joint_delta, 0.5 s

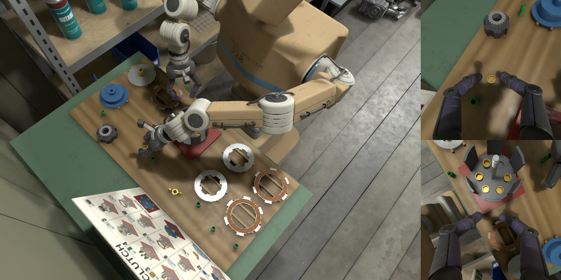R joints 144 14 -107 106 -57 34 -140, 379 -60 128, 12 23 -97, 88 -47 0, 30, tips 0 -24 146, 0 23 146. L joints 118 -2 -118 61 -34 22 -156, 582 -49 58, 33 -51 -79, -85 -53 -1, 32, tips 0 25 146, 0 -24 147. Torso joints 293. Base. Camera 731 404 970, -32 -30 -90, -72 70 2

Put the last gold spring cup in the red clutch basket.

R500500500500500500500501t500500500i500500500 L472507492517518467495496t500497500i500501499 B500500500
